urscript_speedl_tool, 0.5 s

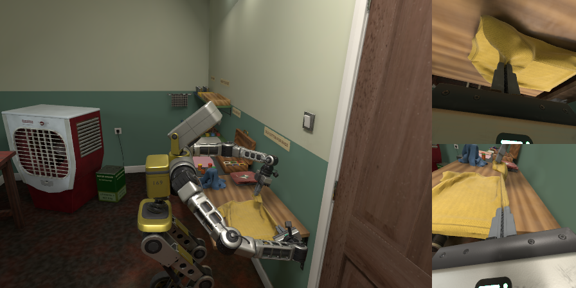R 318 757 1060, -14 17 97, 90 -38 20, 2. L 244 714 1325, -35 93 -7, 27 3 -96, 3. Base. Camera 1570, 1 31 95, 100 -3 0

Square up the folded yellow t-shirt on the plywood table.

speedl(in_tool([-0.004, -0.040, 0.001, 0.05, 0.02, -0.69]), a=5) # right
rq_move(250) # right
speedl(in_tool([-0.033, -0.005, 0.062, -0.01, 0.17, 0.04]), a=5) # left
rq_move(255) # left
set_base([0.000, 0.000, 0.000])
